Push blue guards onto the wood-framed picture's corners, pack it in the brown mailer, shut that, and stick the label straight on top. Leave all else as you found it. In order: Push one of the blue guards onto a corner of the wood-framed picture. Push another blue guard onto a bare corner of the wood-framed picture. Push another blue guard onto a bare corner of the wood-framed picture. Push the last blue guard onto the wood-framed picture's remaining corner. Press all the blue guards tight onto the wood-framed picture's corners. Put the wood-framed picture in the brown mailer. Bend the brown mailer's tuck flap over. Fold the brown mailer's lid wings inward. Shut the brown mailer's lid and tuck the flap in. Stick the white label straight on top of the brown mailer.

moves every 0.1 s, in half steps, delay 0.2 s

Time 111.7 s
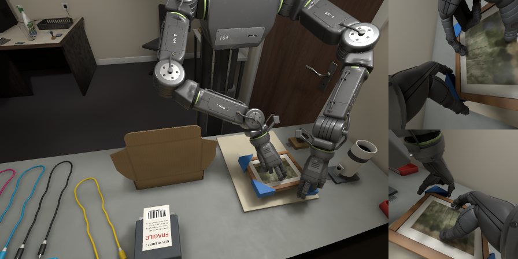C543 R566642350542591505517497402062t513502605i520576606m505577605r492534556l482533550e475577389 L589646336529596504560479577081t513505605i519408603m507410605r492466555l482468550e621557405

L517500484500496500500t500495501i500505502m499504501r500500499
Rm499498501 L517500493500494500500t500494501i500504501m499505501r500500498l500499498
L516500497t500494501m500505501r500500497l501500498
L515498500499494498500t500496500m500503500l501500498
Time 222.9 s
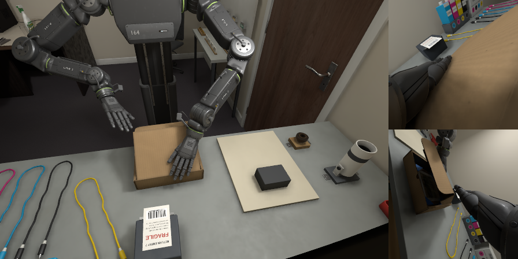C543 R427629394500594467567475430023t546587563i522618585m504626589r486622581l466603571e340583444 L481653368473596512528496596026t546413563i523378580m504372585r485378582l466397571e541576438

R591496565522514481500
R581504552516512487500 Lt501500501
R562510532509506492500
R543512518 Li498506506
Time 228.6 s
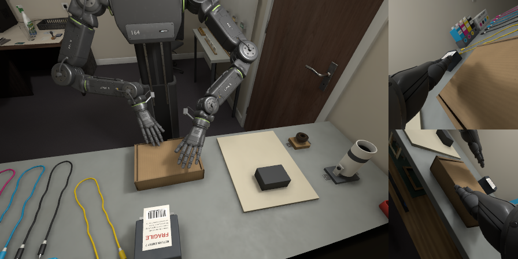C543 R448654405499600501555502417027t546587563i523621579m503631583r485622582l466603571e363602443 L489646368480595476529529591025t547413563i522380582m504372585r485378582l466397571e549586454

Ri500499501
hold
R499498503
R499488503
R496472502m501496505 L502498504
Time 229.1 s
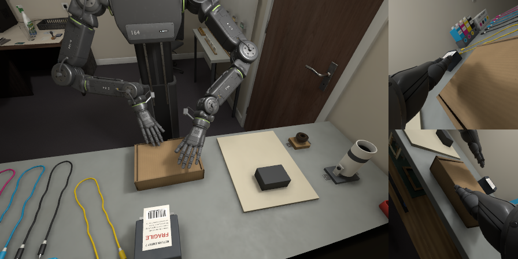C543 R449654405499600501555501417026t546587563i523620581m503631583r485622582l466603571e363602443 L489646367480595476529529591025t547413563i522380581m504372585r485378582l466397571e549586454

R491450495503498501500m501496505 L505490511504502498500
R481434486501496502500m500499502 L513480525507502495500
R464426472500492500500m500501498e461454467 L524462546511504491500
R447428458500490500500m500502497 L537448565514506487500
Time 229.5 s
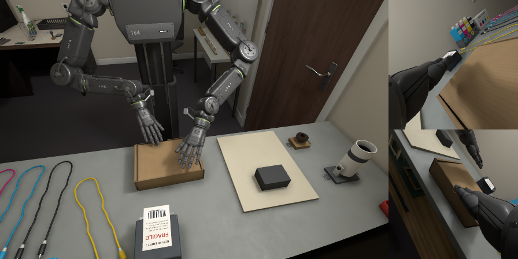C543 R448648405498600502556503417024t546587563i523620581m504627588r485622582l466603571e361600441 L489645368481595477530528591025t547413563i522380581m504372585r485378582l466397571e550584454

R434432448500488500500 L544436577519508483500
R430434445500486500500 L547432584521508482500
R430434445500486500500 L548432586522508481500
R433434446500486500500 L546432585521508484500
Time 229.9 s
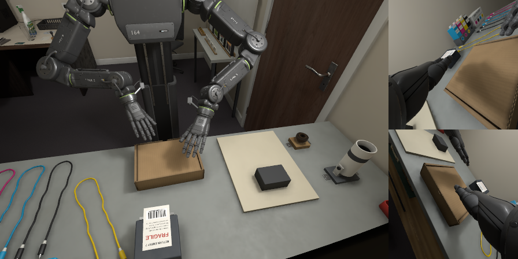C543 R439636397498600502561503421025t546587563i523620581m504628586r485622582l466603571e351589436 L496636379488598486534518592025t547413563i522380581m504372585r485378582l466397571e561573459

R439440450500488500500 L542438578520508485500
R447448458500490500500 L538448566518506486500
R460462469 L528462549515504489500
R474474481500496500500 L516474532510504493500
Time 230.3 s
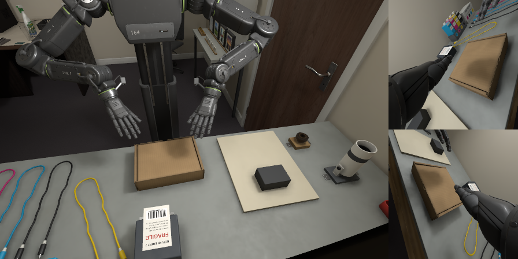C543 R428625388498600502567503426025t546587563i523620581m504628585r485622582l466603571e343578434 L504625393497600497539504592025t547413563i522380581m504372585r485378582l466397571e569562466

R487488490 L508486518
L504494509
R498498501
hold
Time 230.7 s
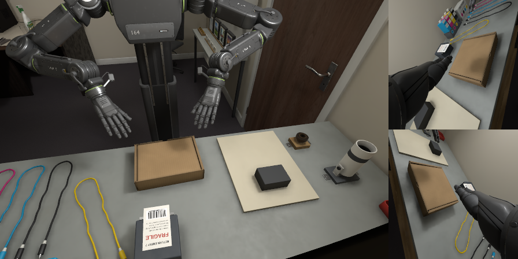C543 R423621384498600502569503428025t546587563i523620581m504628585r485622582l466603571e341575434 L507621399501600503541497591025t547413563i522380581m504372585r485378582l466397571e571559468

hold
Li500500501
Lt511508504i500504506m500502503r500502502
Lt519530518i499514514m500512510r501522515l501508507
Lt510555533i498521518m501526517r504565514l506539516
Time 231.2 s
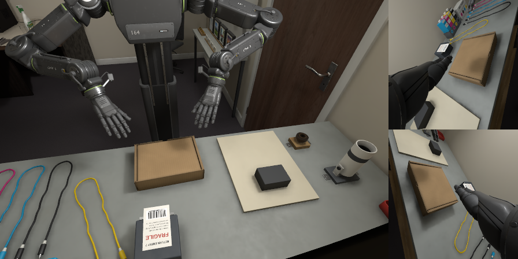C543 R423621384498600502569503428025t546587563i523620581m504628585r485622582l466603571e340575434 L507621399501600503541497591026t548414564i522380582m504372586r485379582l466397571e571559468

Lt480573537i498527517m501531516r506583483l514565499
Lt454571525m501527510r505563459l514559475
Lt457545511l506535467
Lt473526500r501504481
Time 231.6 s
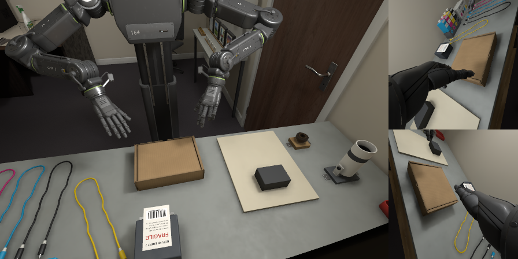C543 R423621384498600502569503428025t546587563i523620581m504628585r485622582l466603571e340575434 L507621399501600503541497591066t543484604i520409604m505403604r491463575l477458575e571559468

Lt490511497r500500494l504500490
L497498499497498499500t493503499i500499500m500504500
L494500492494496501500r500500499
L487500480486490502500t497493501i500502500
